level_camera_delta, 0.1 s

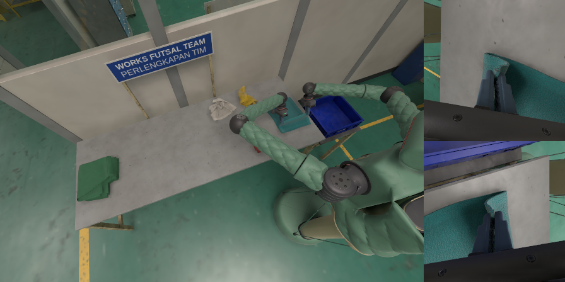R 656 1276 887, 15 88 -45, 29 -48 -83, 4. L 441 1276 809, 15 87 -46, -28 49 83, 4. Base. Camera 2160, -8 88 46, 100 9 0

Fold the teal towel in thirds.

R494519521490500496496 L494519521491500497499
